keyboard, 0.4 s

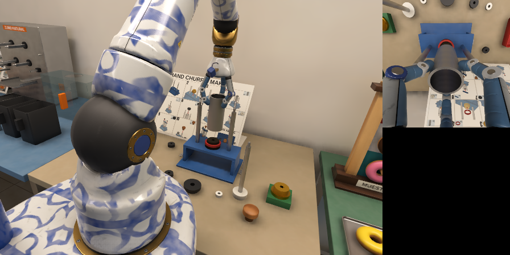R 103 256 739, 0 100 0, -58 0 81, 48, tips 0 -32 145, 26 16 146, -28 17 146. Base. Camera 511, 2 44 90, 100 -5 0

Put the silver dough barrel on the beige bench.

> a6 r104 w1 x15
